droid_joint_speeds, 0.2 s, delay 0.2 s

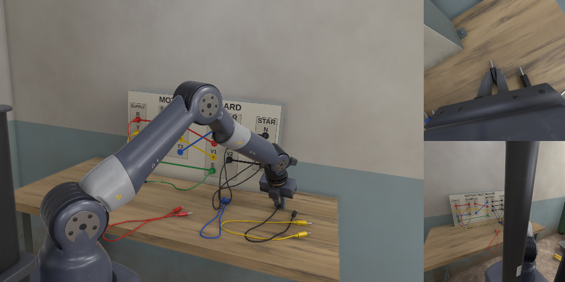R joints 35 58 59 20 37 -37, 644 -355 17, 49 -10 -86, -20 -98 0, 13. Torso joints 392. Base. Camera -459 -458 503, 92 30 -25, 32 -94 5

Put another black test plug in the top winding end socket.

[0.00, -0.06, -0.01, -0.03, 0.07, 0.04, 1.00, 0.000, 0.000, 0.000, 0.00]
